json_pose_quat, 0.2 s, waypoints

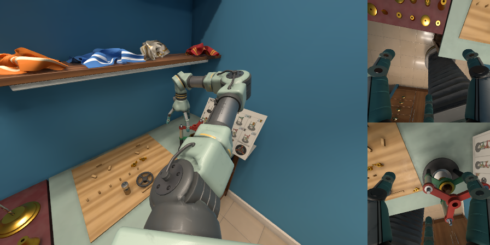R 112 -723 234, 0 0 -100, -100 -4 0, 142, tips 0 -82 146, 70 41 146, -71 41 146. L 451 -29 325, 0 0 -100, 0 -100 0, 142, tips 0 82 147, 71 -41 147, -71 -41 147. Base. Head -84 32. Camera 33 -93 634, 9 -84 -53, -99 -10 0
{"right": {"position": [0.112, -0.723, 0.234], "rotation": [0.001, 0.721, -0.693, 0.000], "gripper": 0.142, "thumb": [0.000, -0.082, 0.146], "index": [0.070, 0.041, 0.146], "middle": [-0.071, 0.041, 0.146]}, "left": {"position": [0.451, -0.029, 0.325], "rotation": [0.001, -1.000, -0.001, 0.001], "gripper": 0.142, "thumb": [0.000, 0.082, 0.147], "index": [0.071, -0.041, 0.147], "middle": [-0.071, -0.041, 0.147]}, "base": [0.000, 0.000, 0.000], "head": [-1.466, 0.560]}

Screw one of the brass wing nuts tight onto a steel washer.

{"right": {"position": [0.111, -0.697, 0.237], "rotation": [0.001, 0.724, -0.690, -0.001], "gripper": 0.127, "thumb": [0.000, -0.069, 0.146], "index": [0.059, 0.035, 0.146], "middle": [-0.060, 0.035, 0.146]}, "left": {"position": [0.452, -0.029, 0.325]}}
